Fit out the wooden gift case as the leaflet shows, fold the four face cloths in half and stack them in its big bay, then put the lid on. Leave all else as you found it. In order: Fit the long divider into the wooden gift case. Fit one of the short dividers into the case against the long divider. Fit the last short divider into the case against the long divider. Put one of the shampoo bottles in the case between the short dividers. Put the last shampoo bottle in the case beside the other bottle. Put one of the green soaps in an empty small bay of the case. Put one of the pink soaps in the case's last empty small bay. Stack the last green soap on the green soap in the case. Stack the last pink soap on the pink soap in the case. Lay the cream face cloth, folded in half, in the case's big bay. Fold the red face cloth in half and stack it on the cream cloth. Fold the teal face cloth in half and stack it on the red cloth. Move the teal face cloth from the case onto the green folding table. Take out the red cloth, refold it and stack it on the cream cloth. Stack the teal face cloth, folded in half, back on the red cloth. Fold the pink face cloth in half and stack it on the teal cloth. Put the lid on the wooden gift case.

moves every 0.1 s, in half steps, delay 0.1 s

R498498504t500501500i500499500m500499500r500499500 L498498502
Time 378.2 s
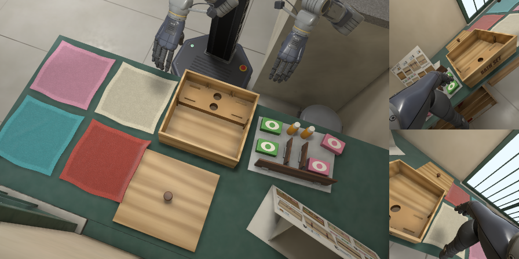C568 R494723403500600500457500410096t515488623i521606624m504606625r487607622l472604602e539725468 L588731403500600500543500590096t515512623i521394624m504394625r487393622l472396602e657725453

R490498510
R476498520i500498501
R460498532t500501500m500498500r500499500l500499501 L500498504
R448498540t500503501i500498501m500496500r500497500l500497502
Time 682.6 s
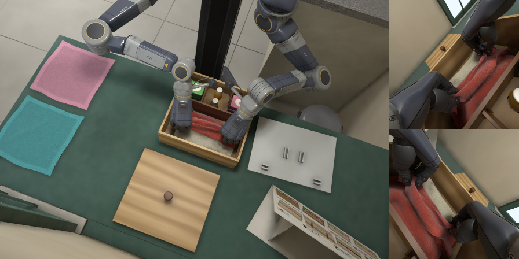C568 R507767356499600498501498400000t515536625i521552626m502548625r487547622l472549609e432713411 L545766348500600502563498577000t515461625i523447626m501449626r487453621l472451609e627744397

R499462506 L498460500498500500500
R499458506502500500500 L498454500496500500500
R500454504e500472496 L498452500
R502450504500500500500e498470498 L498450500498500502500
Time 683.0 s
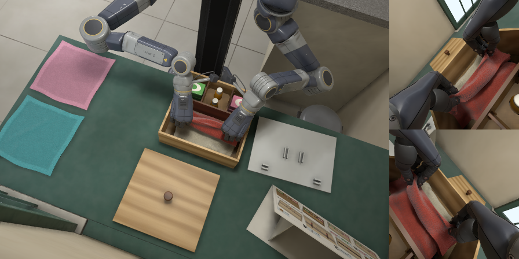C568 R507758357500600499501499400000t515536625i521552626m502548625r487547622l472549609e432708411 L545756347500600500563500578000t515461625i523447626m501449626r487453621l472451609e627740392

R499448506e500470498 L498446500
R500448504 L500444500498500500500e501462472
R500446504498500500500 L500444500498500500500e499460474
R502444504 L498442500e495462473
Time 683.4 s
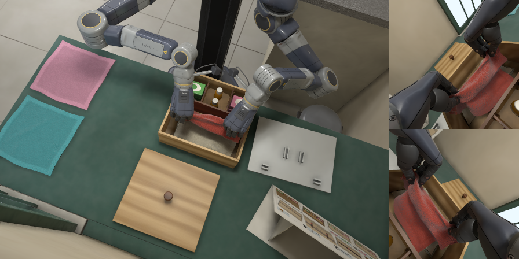C568 R507747357500600498501498400000t515536625i521552626m502548625r487547622l472549609e432702410 L545745347500600499563501577000t515461625i523447627m501449626r487453621l472451609e627732387

R499446506498500502500 L498442502498500500500e495462473
R500446504 L498442502e496462476
R500446504 L500444502498500502500e492464479
R500446504498500500500 L500444500e494464481
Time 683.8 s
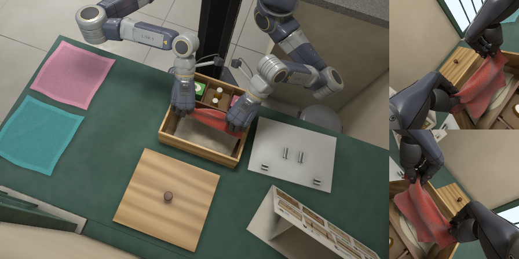C568 R507735358499600498501498400000t515536625i521552626m502548625r487547622l472549609e432695410 L545732346499600497563503577000t515461625i523447627m501449626r487453621l472451609e626724382

R500446504 L498444500e496460481
R500446504 L498442502498500500500
R499446506 L498444502
R499448506498500502500 L498446502
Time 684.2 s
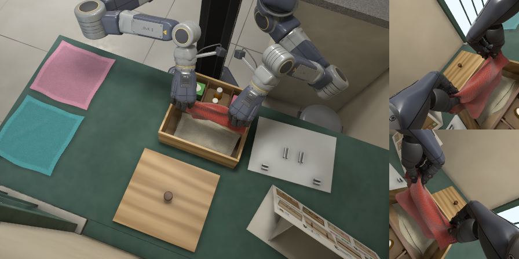C568 R507723358499600497501497400000t515536625i521552626m502548626r487547622l472549609e433690410 L544720346499600496563503577000t515461625i523447627m501449626r487453621l472451609e624715378

R500452504 L500450502498500500500
R500458504 L500454500
R500462504498500500500 L498460500
R500468504 L500468502
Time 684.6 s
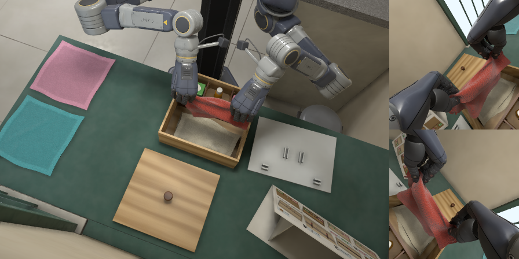C568 R507714359498600495501495400000t515536625i521552626m502548626r487547622l472549609e435686410 L544710346499600496563504577000t515461625i523447627m501449626r487453621l472451609e622708375

R500476504 L500476504498500502500
L498486502
R500496502 L500494502
hold
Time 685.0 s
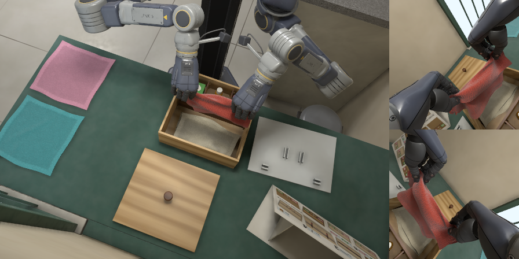C568 R507711359499600495501495400000t515536625i521552626m502548626r487547622l472549609e436684410 L544707346498600495563505577000t515461625i523447627m501449626r487453621l472451609e622707375

hold
hold
R498498504
L498500504
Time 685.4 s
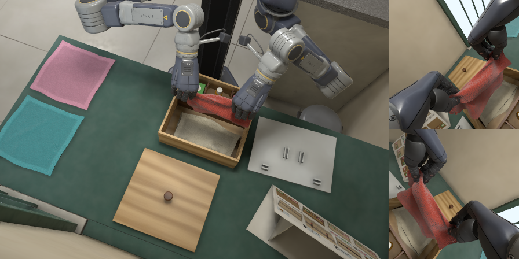C568 R507711359498600495501495400000t515536625i521552626m502548626r487547622l472549609e436684410 L544707346498600495563505577000t515461625i523447627m501449626r487453621l472451609e622707375

hold
hold
hold
hold
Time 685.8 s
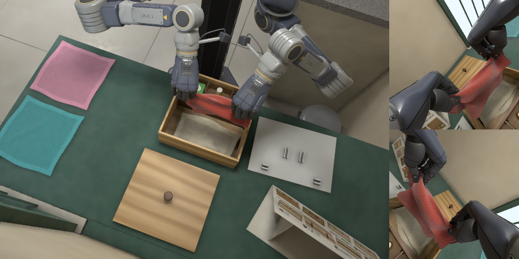C568 R507711359498600495501495400000t515536625i521552626m502548626r487547622l472549609e436684410 L544707346498600495563505577000t515461625i523447627m501449626r487453621l472451609e622707375

hold
hold
hold
R491498509 L491498509
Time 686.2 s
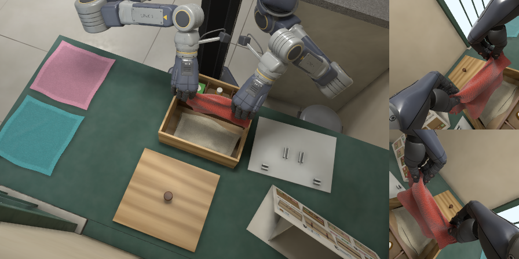C568 R507711359498600495501495400000t515536625i521552626m502548626r487547622l472549609e436684410 L544707346498600495563505577000t515461625i523447627m501449626r487453621l472451609e622707375

R482498514e485498513 L482500514
R474498520e476498520 L474502520500500498500
R468496523 L468502523e485482488
R461496526 L461502528502500500500
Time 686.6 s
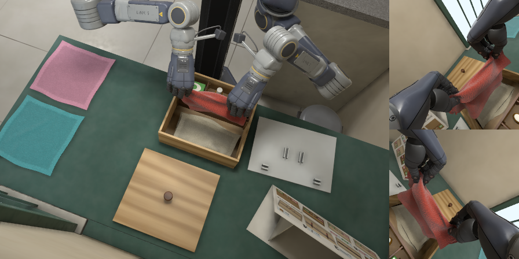C568 R502711362498600495501495400000t515536625i521552626m502548626r487547622l472549609e431684414 L539708349499600495563505577000t515461625i523447627m501449626r487453621l472451609e619704373

R459496530502500500500 L459502530
R455494532 L455504532
R452494533502502500500 L450504533500502498500
R450496535e462508540 L450504535
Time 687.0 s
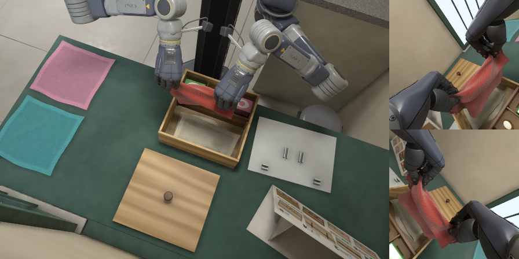C568 R493710368498600496501496400000t515536625i521552626m502548626r487547622l472549609e423687421 L529709355499600496564504577000t515461625i523447627m501449626r487453621l472451609e612701369

R450496535502500498500 L450504537502500500500
R450494537 L450504537e463470486
R450494537502500500500 L448506535e471452493
R450494535 L450504535e467456493
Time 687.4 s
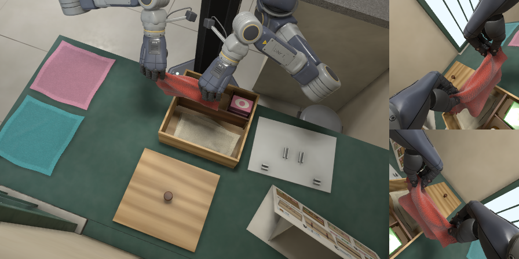C568 R482709376499600497500497400000t515536625i521552626m502548626r487547622l472549609e415690431 L518710363499600497564503577000t515461625i523447627m501449626r487453621l472451609e604693366

R450494535502500500500 L450504535502502500500e453472489
R450494535 L450506535
R450496535 L450506533
R450496535502502500500e476504564 L450504535502500500500
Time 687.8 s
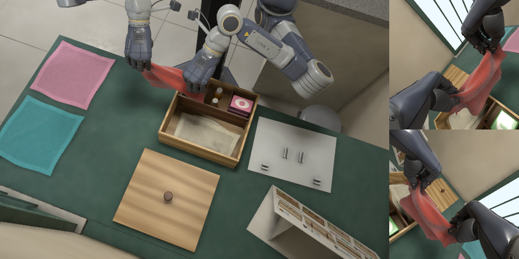C568 R471708383499600497500497400000t515536625i521552626m502548626r487547622l472549609e409695441 L507712370499600498564502577000t515461625i523447627m501449626r487453621l472451609e593688363

R452494535e477492574 L450504535
R452492535502500500500e480510564 L452504535
R452494535e485526553 L452504535500500500500
R450496533502500500500e488520557 L452506533
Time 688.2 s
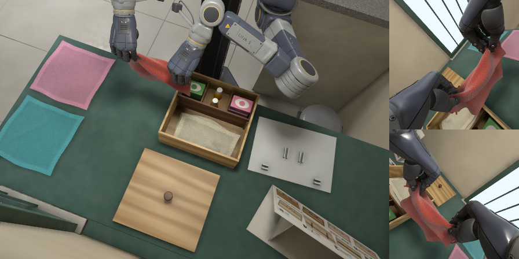C568 R460707391500600498500498400000t515536625i521552626m502548626r487547622l472549609e404697456 L496713378500600499564501577000t515461625i523447626m501449626r487453621l472451609e579684363

R450496533e491504571 L452506533502502498500
R456500534502500500500e493508568 L456510534
R464506535502500500500 L464518535
R475520532 L475532532
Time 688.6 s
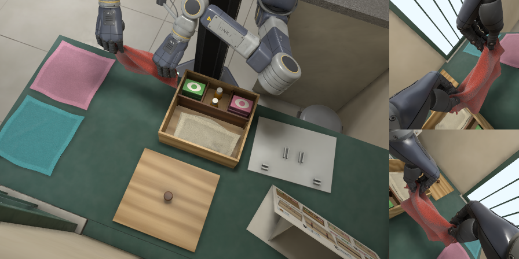C568 R450708398500600500500500400000t515536625i521552626m502548626r487547622l472549609e403699470 L486715385501600500565500576000t515461625i523447626m501449626r487453621l472451609e567682364

R481532528 L483542528
R487538529 L487548527
R489542529 L491552529e478514502
R491544529 L493554529
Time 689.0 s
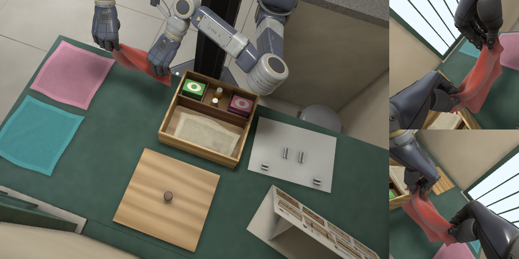C568 R446716404500600500500500400000t515536625i521552626m502548626r487547622l472549609e404710478 L481725391501600500565500576000t515461625i523447626m501449626r487453621l472451609e561685364

R491542529 L493554529
R491542527e516548544 L493554525
R492546523e520548542 L496556524
R494548518 L498558518
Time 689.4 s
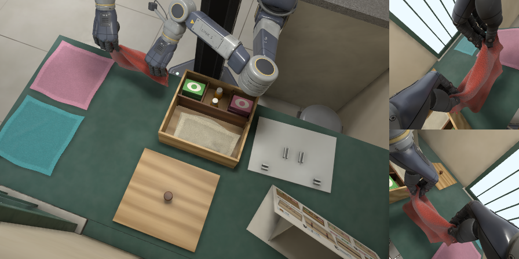C568 R444726410500600500500500400000t515537625i521552626m502548626r487547622l472549609e407721487 L479737397500600500565500576000t515461625i523447626m501449626r487453621l472451609e555690365

R499552512 L503560510
R501554506 L506562505
R502554500 L506562501
R499550492 L503556492
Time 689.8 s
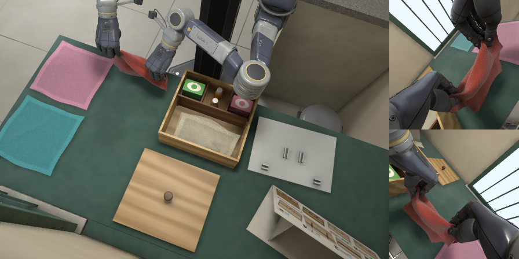C568 R444738411500600500500500400000t515537625i521552626m502548626r487547622l472549609e413733492 L478750398500600500565500576000t515461625i523447626m501449626r487453621l472451609e553697364

R494542483 L500550482
R489534471e512532483 L495540467
R484528458e503522472 L490532457
R483526450e497512470 L489530451
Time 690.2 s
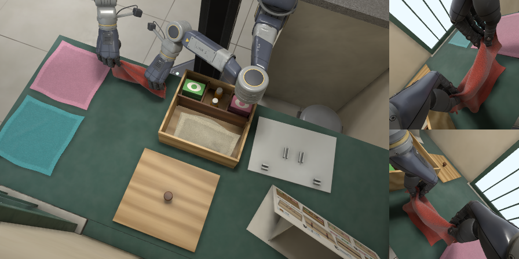C568 R441747405500600500500500400000t515537625i521552626m502548626r487547622l472549609e416740489 L476759392500600500565500576000t515461625i523447626m501449626r487453621l472451609e555702364

R483528450e497508472 L489530451
R483530452e499510474 L490530455
R482532456e500512476 L490532457
R484532456e500512478 L492532459
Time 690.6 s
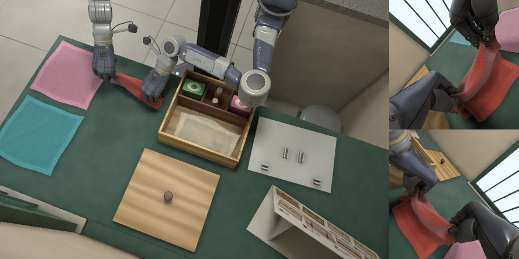C568 R437754394500600500500500400000t515537625i521552626m502548626r487547622l472549609e416742484 L473765383501600500565499576000t515461625i523447626m501449626r487453621l472451609e558705363

R484532456e500510478 L492530461
R486534458 L494528463
R486532460 L493528467
R486530462 L495522471
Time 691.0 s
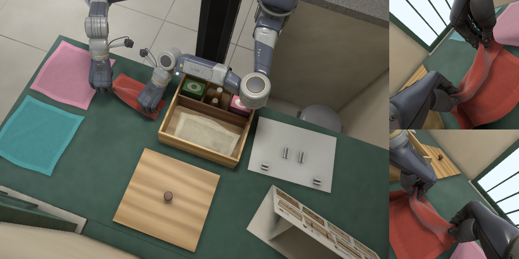C568 R434761385500600500500500400000t515537625i521552626m502548626r487547622l472549609e416744479 L470771375501600500565499576000t515461625i523447626m501449626r487453621l472451609e559709363

R487530465 L496516478
R489528469 L500512482
R491526471 L501508488
R493524473 L501504492
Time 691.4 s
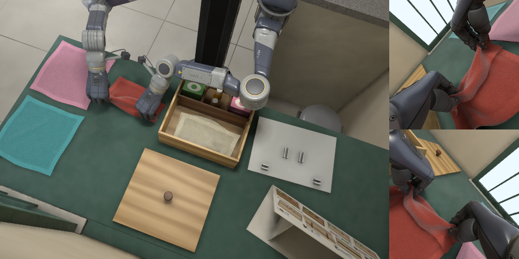C568 R431768378500600500500500400000t515537625i521552626m502548626r487547622l472549609e417746475 L469774371500600500565500576000t515461625i523447626m501449626r487453621l472451609e559710363

R492524475 L503504492
R494522477 L503506492
R496518481 L503506494
R495514485e499498492 L503504494
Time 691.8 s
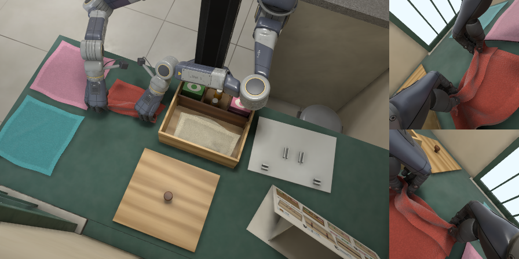C568 R430773373500600500500500400000t515537625i521552626m502548626r487547622l472549609e418747472 L468774370500600500565500576000t515461625i523447626m501449626r487453621l472451609e559710363

R497512488e497496494
R499506494 L502506496
hold
R500498500
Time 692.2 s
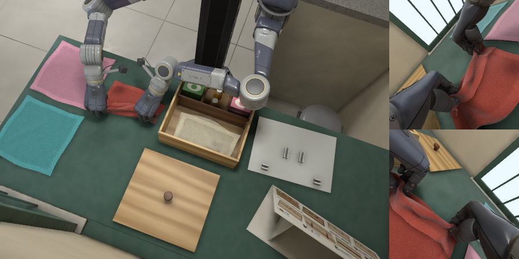C568 R429775371500600500500500400000t515537625i521552626m502549626r487547622l472549609e417747471 L468774370500600500565500576000t515461625i523447626m501449626r487453621l472451609e559711363

hold
Rt505540479
R500498498t504532485i499483492m503493495r500503500l500502500 L504504496500498500500t504470486i497519492m503508496r500498501l500498500
R502498496t501516495i500494497m502499498r500506500l500505500 L503502494t502486495i498507497m502503498r500495500l499495500
R501500492500502498500t500496499i501510499m501513500r500514500l499517501 L501504490t501506500i499492499m502490500r500487500l500487500
R497500488t501501500i502503499m501506500r500507500l500506500 L500504484502500500500t501499499i501500498m501497499r500494500l500495500
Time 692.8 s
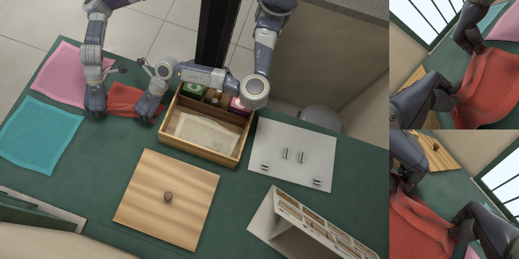C568 R429775371500600500500500400000t515537625i520554626m503551626r487551622l472552609e417747470 L468774369500600500564500577000t514462625i521445627m502448626r487450621l472448609e559711363

R497500486500500500500t500491500i501510499m501514500r501508499l500509500 L498504480t500508499i500489499m502489499r500492500l500492500
R497500486t500495500i500504500m501505500r500504500l501502499 L496502478502500500500t500503499i500495499m501496500
R497498486t500486499i500510500m500511500r500512500l499511500 L496502478t500512499i500486498m501489500r500488500l499488500e498494500
R497498486t500493499i500502500m500501500r500505501l500505500 L494502479t499507500i500497500m500496501r500494500l500494500e498494500
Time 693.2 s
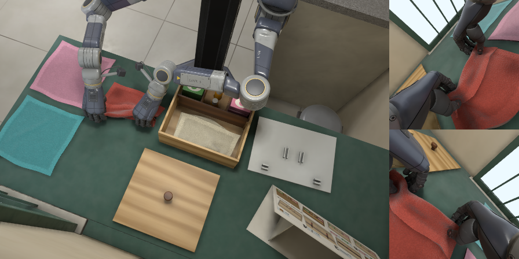C568 R428775367500600500499500400017t515531624i521563625m504563625r488561621l472563609e416746467 L467775365501600502564498576016t516469624i521437625m504439625r487440621l472438609e559710363

R497498488t500486499i500509500m500509500r500511500l500510500 L494502477t499514499i500491501m500489500r500490500l500490500
R497500490t500496500i500503500m500503500r500504500l501504500 L496502478t498508499i500497501m500495500l501494500
R499498490t500492501i500511500m500511500r500511500l501512500 L496502481t498515498i500489500m500488500r500488500l500487500
R499496494t500487501i500516500m500516500r500513500l500517500 L498500484t497519498i500484500m500484500r500486501l500484500
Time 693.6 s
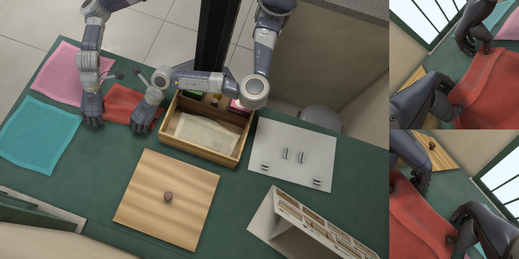C568 R427775365500600500499500400036t515519624i521570625m504571626r487571622l472572609e416745465 L465775361501600502564498576040t517484623i521429625m504429625r487429621l472427610e558711363

R500492496t500487500i500515500r500513500 L499494488t497518498i500486500r500486500l500487500
R500486496t500491500r500510500 L501488492t497513499r500491500
R502474498t500497500 L500476498498500502500l501498499
R504464502t500501500i499500500m500500499r500502500l501499500 L502466500496500502500t500496502i500501500m500501500r500499500l501500500
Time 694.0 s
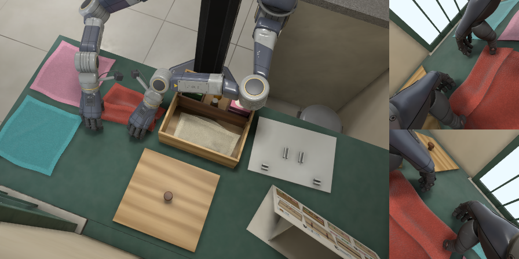C568 R426773363500600500499500400064t515507624i521586625m504586626r487586622l472589609e415743463 L464774358501600502564498577074t514503622i521414625m504414625r487414622l472412610e559710363

R505460511i500499500 L503460506t502491502i500501500m500501500
R508460517t500501500i500500499r500498500l500498500 L505460513t502491502i500502500m500502500r500502500l500502500e502478498
R511462527t500505500i500497500m500499500 L508462519t501494501m500502500e502476498
R514468538t500503500m500497501r500497500l500498500 L512466525t500494501i500502500m500503500r500503500l499502500e502478498
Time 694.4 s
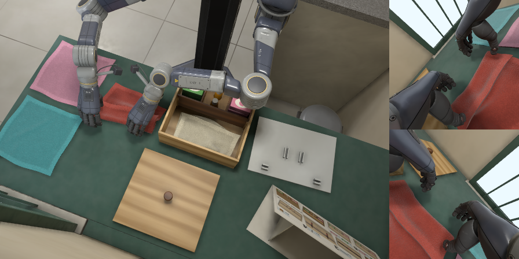C568 R427765366500600500499500400062t515508624i521585625m504585625r487586622l473587609e413741464 L465765359500600500564500576065t515496624i521415625m504415625r487414622l473413610e559705362

R519476548498500500500t500506500i500496501m500498501e499500532 L515472532498500502500t500496500i500502500m500501500r500505500l499504500
R523482555496500502500t499500500i500499500e504504543 L516480538496500502500t500489500i500506500m500503500r500501500l500501500
R522488557t500499500 L516488540t500498500i500502500m500501500
R523494557t500498500 L516494540i500499500
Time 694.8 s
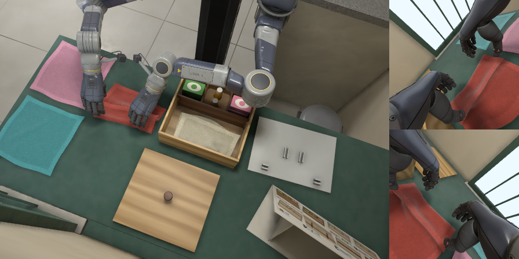C568 R431760376499600498499498400056t515512624i521582626m504583626r487584622l473585610e414742473 L467760366499600498564502576054t515488624i521419625m504418625r487418622l473416610e560702362

R521498550 L515496536m500499500
R518500542 L513500531t500501500
R515500532 L510502525
R510502523 L508502517
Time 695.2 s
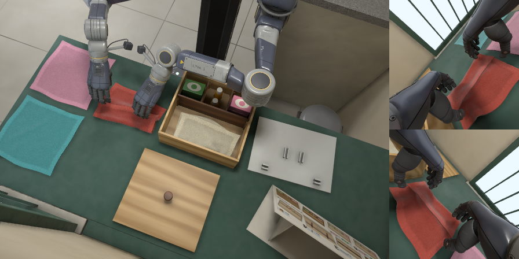C568 R435760386499600498499498400057t515511624i521583625m504583626r487583622l473585609e417745481 L470760374499600498564502577057t515489624i521417625m504417625r487417622l473415609e559702362

R505500513
hold
L502500500
hold
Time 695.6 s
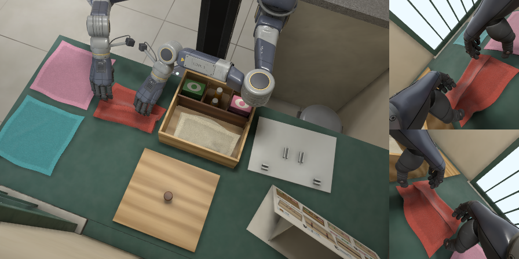C568 R435760388500600498499498400057t515511624i521583625m504583626r487583622l473585609e418746482 L470760375500600498564502577057t515489624i521417625m504417625r487417622l473415609e559702362

hold
hold
R504500500 L504498500
R506500501
L504498500
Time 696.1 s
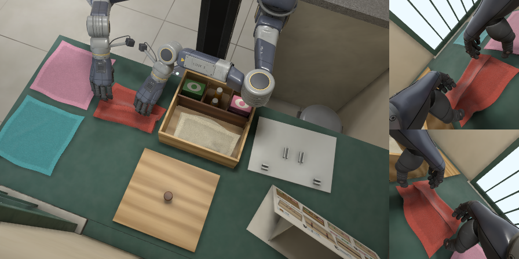C568 R436760388500600498499498400057t515511624i521583625m504583626r487583622l473585609e418746482 L471760375500600498564502576057t515489624i521417625m504417625r487417622l473415609e559703362

hold
hold
L501500492t500496500i500504500m500504500r500504500l500503500
L498506484t500491500i500509500m500509500r500509500l500508500
R504502502 L495516471502500500500t500488500i500512500m500512500r500512500l499511500
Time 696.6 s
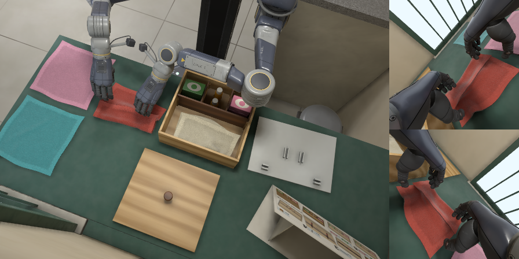C568 R436760388500600498499498400057t515511624i521583625m504583626r487583622l473585609e418746482 L470760374500600498564502577053t515488624i521419625m504419625r487419622l473417609e560703362

L492526461t500489500i500512500m500512500r500512500l499510500e506510499
R504502502500502500500 L490536457502500500500t500490500i500510500m500507500r500506500l500510500
R504504502 L490540463t500497500i500505500m500505500r500506500l500505500
R504506502 L493538471t500496500i500503500m500504500l500504500
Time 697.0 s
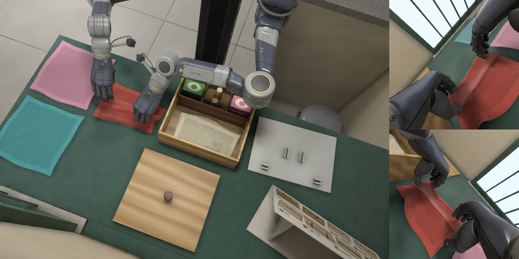C568 R436761388500600498498498400057t515511624i521583625m504583626r487583622l473585609e418747482 L468767365500600500564500576027t515474625i521433625m504432625r487431622l472430610e561707362

R504504502 L496534481t500497499m500502499
R506504505500502500500 L499528490t501490498i500506499m500503499r500506500l500507500
R506504505 L498522496t500498500i500501500m500501500r500505500l500505500
R506504503500502500500 L499512494t501496499i500502499m500502500r500505500l500505500
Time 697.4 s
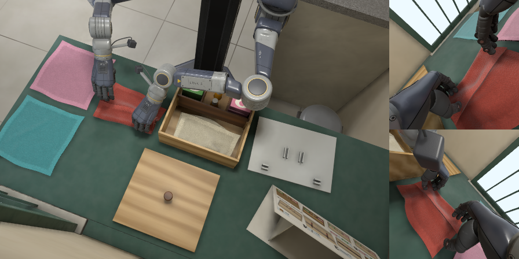C568 R437762389500600498497498400057t515511624i521583625m504583626r487583622l473585609e419748483 L467774361500600500564500576017t515469623i521437625m504436625r487437622l472435610e560711363

R506506503 L497506490t501494498i500503499m500503499r500503500l500503500e494500501
R504506502500502502500 L494504481t501495499i500503500m500502500e492494501
R504506502 L493502473t501496499i500501500
R504506502500502500500e500498504 L491502467t500499500r500501500
